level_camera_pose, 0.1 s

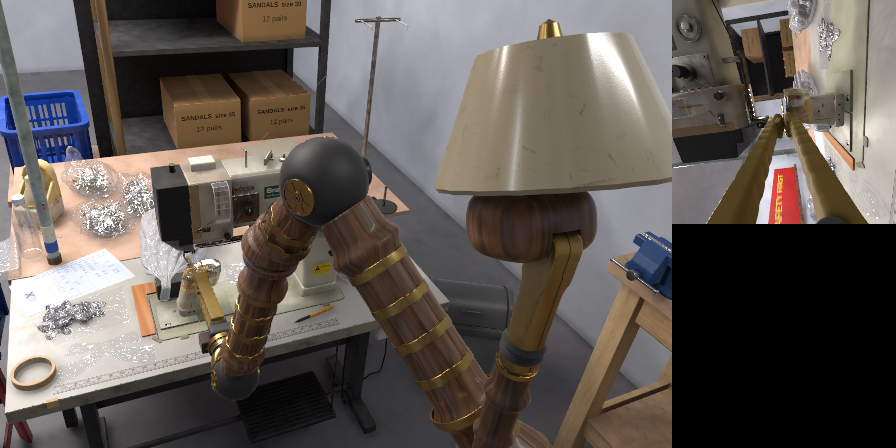R -270 904 1116, -40 0 92, 0 100 0, 2. Camera 1061, 4 53 84, 100 -7 0
R433726529460500592500600500002

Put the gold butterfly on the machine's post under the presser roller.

R431726534460500592500600500000
